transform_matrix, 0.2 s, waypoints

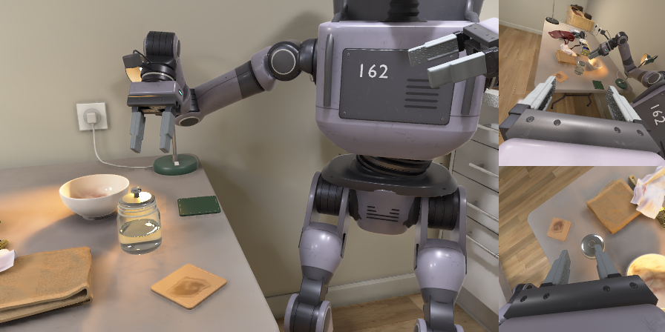R 411 -428 198, 57 13 -81, 15 -99 -5, 47. L 373 44 356, 21 -92 -33, -95 -27 17, 94. Camera 1114 8 441, -89 -30 -34, -32 95 -1
right matrix: 0.807 0.154 0.570 0.411 0.098 -0.987 0.127 -0.428 0.582 -0.046 -0.812 0.198; gripper: 0.047
left matrix: 0.241 -0.948 0.207 0.373 -0.277 -0.272 -0.922 0.044 0.930 0.165 -0.328 0.356; gripper: 0.094

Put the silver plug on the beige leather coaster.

right matrix: 0.878 0.053 0.476 0.422 0.029 -0.998 0.058 -0.434 0.478 -0.037 -0.878 0.185
